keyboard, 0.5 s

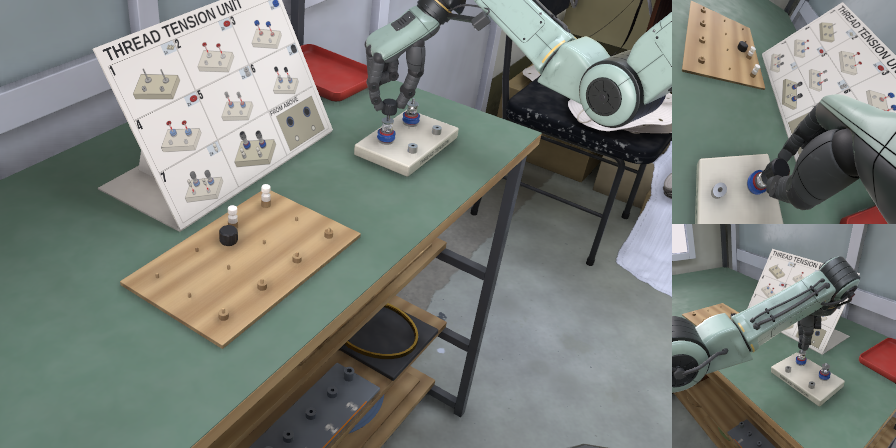R 132 611 1216, 0 100 0, -96 -1 -28, 11, tips 20 35 149, 20 77 150, 8 54 76, -13 52 68. Camera 721, 3 59 81, 100 -6 0

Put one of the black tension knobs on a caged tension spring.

> f6 w2 x11
